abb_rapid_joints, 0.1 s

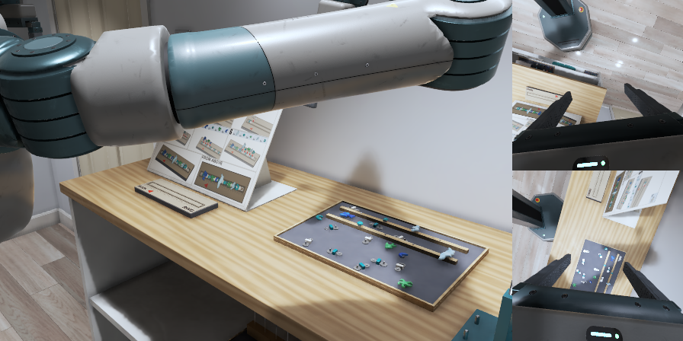R joints 106 68 -81 100 -73 104 -39, 541 -434 299, 3 17 -98, 97 -25 -1, 128. L joints 114 54 -90 115 -69 101 -116, 502 285 303, 0 0 -100, 0 100 0, 128. Torso joints 706. Base. Camera -302 -592 456, 88 32 -34, 34 -94 -1
T_ROB_R: MoveAbsJ [105.6,67.9,-81.4,99.6,-72.6,104.3,-39.2], vmax, fine, tool0;
T_ROB_R: g_MoveTo 128.0;
T_ROB_L: MoveAbsJ [114.4,53.7,-90.2,115.2,-68.5,101.2,-116.4], vmax, fine, tool0;
T_ROB_L: g_MoveTo 128.0;
Set_torso [705.5];
Set_base [0.0,0.0,0.0];

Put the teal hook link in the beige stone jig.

T_ROB_R: MoveAbsJ [108.7,66.6,-85.2,99.8,-75.3,106.5,-36.2], vmax, fine, tool0;
T_ROB_L: MoveAbsJ [114.3,53.7,-90.3,115.2,-68.6,101.1,-116.4], vmax, fine, tool0;
Set_base [0.1,0.0,0.0];
